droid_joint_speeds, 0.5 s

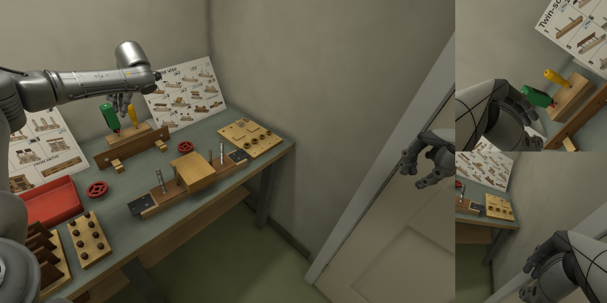R joints 57 77 -47 135 65 -71 53, 574 -239 1120, 0 0 -100, 94 35 0, 21, tips 15 32 135, 25 69 136, 6 69 135, -11 44 71. L joints 68 75 -76 82 56 -91 78, 657 630 1056, -30 17 -94, -50 -87 1, 25, tips 15 -30 134, 25 -71 135, 7 -71 135, -10 -43 72. Torso joints 766. Base. Head 20 41. Camera 135 29 1472, 70 26 -66, 34 -94 0

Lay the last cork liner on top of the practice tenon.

[0.00, 0.00, 0.00, 0.00, 0.00, 0.00, 0.00, 0.80, 0.000, 0.000, 0.000, 0.000, 0.000, 0.000, 0.000, 0.000, 0.000, 0.000, 0.000, 0.000, -0.05, -0.25, -0.01, -0.58, -0.05, 0.27, -0.24, 0.75, 0.000, 0.000, 0.000, 0.000, 0.000, 0.000, 0.000, 0.000, 0.000, 0.000, 0.000, 0.000, 0.000, 0.000, 0.000, 0.000, 0.00, 0.00]
